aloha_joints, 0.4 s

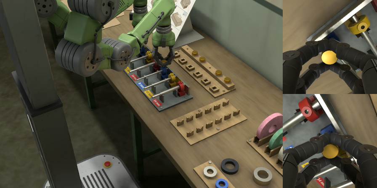R joints -26 -34 83 54 132 131 -171, 404 -37 92, 0 0 -100, 87 -50 0, 0, tips 19 -4 146, 18 6 147, -18 6 145, -18 -5 146. L joints -8 -23 48 92 109 161 166, 405 154 92, -1 0 -100, -64 -77 1, 0, tips 19 4 146, 18 -6 146, -18 -5 146, -18 5 146. Torso joints 793. Base. Camera -245 -1126 1001, 34 68 -65, 88 -48 -4
[-0.132, -0.395, 0.835, 1.603, 1.896, 2.811, 2.899, 0.00, 0.019, 0.004, 0.146, 0.018, -0.006, 0.146, -0.018, -0.005, 0.146, -0.018, 0.005, 0.146, -0.461, -0.594, 1.453, 0.948, 2.310, 2.282, -2.986, 0.00, 0.019, -0.004, 0.146, 0.018, 0.006, 0.147, -0.018, 0.006, 0.145, -0.018, -0.005, 0.146, 0.793, 0.000, 0.000, 0.000]

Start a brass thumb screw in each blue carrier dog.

[-0.132, -0.439, 0.901, 1.551, 1.988, 2.707, 2.477, 0.00, 0.019, -0.014, 0.136, 0.018, 0.020, 0.131, -0.018, 0.021, 0.131, -0.018, -0.021, 0.131, -0.461, -0.557, 1.356, 1.039, 2.282, 2.324, -2.490, 0.00, 0.019, 0.014, 0.136, 0.018, -0.022, 0.131, -0.018, -0.018, 0.132, -0.018, 0.019, 0.132, 0.793, 0.000, 0.000, 0.000]
